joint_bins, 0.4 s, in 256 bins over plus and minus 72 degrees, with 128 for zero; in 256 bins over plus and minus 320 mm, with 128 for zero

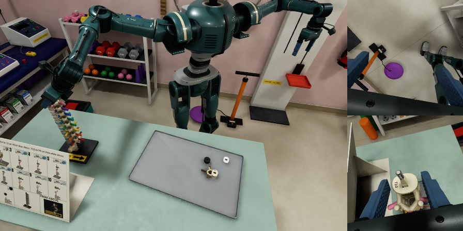R joints 57 118 -77 85 62 -84 -74, 84 -799 344, -46 -54 -71, -76 65 0, 50. L joints 62 105 -51 117 102 -97 16, 294 469 366, 1 0 -100, 0 -100 0, 110. Torso joints 497. Base. Camera 820 -666 840, -61 36 -70, 49 87 2

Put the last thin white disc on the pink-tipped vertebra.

127 129 133 131 128 123 128 117 128 128 128 128 128 128 128 255 128 128 128 128
